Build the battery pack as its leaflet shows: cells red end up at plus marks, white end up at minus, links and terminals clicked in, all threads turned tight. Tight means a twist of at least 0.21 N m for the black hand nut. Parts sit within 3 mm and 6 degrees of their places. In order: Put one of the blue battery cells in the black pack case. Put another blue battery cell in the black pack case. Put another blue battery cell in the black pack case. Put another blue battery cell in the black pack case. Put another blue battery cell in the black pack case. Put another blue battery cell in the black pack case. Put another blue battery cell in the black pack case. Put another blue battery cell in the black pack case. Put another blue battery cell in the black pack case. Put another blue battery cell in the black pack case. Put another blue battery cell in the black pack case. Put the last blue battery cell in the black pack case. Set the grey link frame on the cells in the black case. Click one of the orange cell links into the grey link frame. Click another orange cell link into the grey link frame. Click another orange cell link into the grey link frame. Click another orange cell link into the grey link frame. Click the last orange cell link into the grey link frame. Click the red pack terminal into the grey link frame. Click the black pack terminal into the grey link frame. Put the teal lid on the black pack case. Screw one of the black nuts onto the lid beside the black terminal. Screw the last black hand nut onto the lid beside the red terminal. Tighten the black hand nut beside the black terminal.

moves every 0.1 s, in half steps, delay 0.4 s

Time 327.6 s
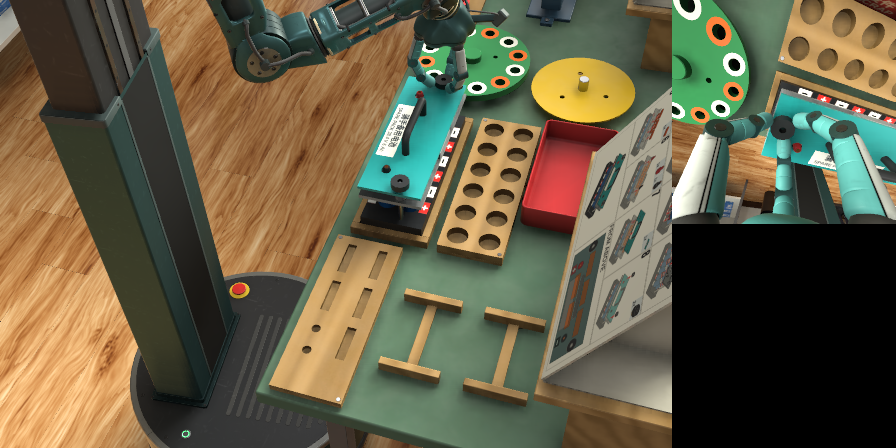C547 R527747560500600499456499410028t500476652i518511652m481511652e455702530

R498500501501474502500
R498500499501546502500t500501499i498499499m502499499
R499500498499596502500t500506497i491495495m510494496
R496500499500610500500t500511495i486492491m516491492
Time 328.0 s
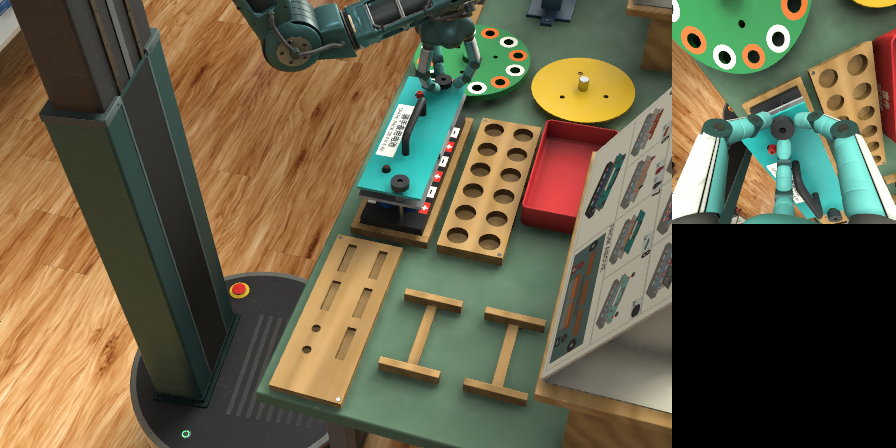C547 R527747560501600499531499405030t500476652i519511652m479512652e467698531

R496500501500612500500t500512494i483490490m517490491
R498500501500614500500t500513494i482489489m517490491
R498498501501602498500t500507497i491495495m509495496
R499498504501578496500t500499500i501500500m499500500
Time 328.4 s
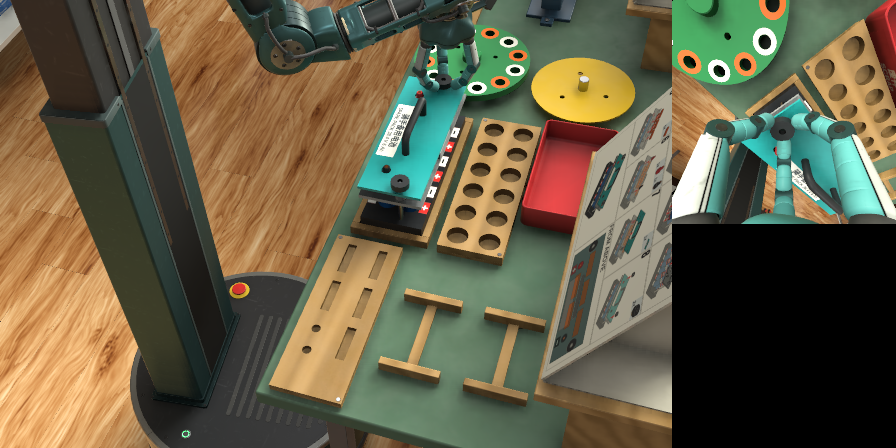C547 R527747560499600499494499400025t500479651i516509652m482511651e464699531

R499498504501526498500i501501500
R499498502500456500500t500498500i501501500m498501500
R500500500500408500500t500498500i501501500m498501500
R502500501500390500500
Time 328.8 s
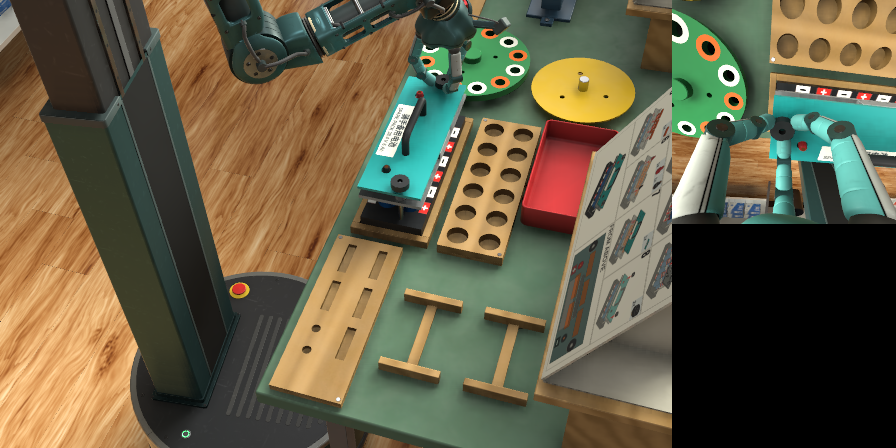C547 R527747560499600500427499432023t500479651i516509651m482510651e453702530

R502500501500388500500t500499500
R502498501500388500500t500501500
R500500500502400501500t500502501i501500500m502499501
R502500501502422501500
